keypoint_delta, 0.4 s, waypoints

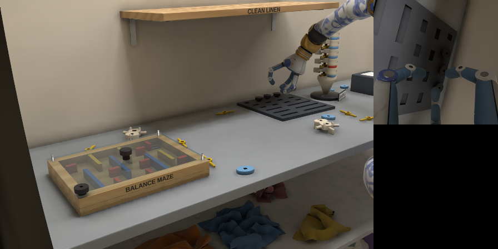R 345 372 1534, -53 84 15, -28 -33 90, 42, tips 0 -29 133, 25 14 132, -25 14 133. Base. Camera 433, -1 32 95, 100 3 0

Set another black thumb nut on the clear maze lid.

R470497565546511457519530461i500500500m500500500
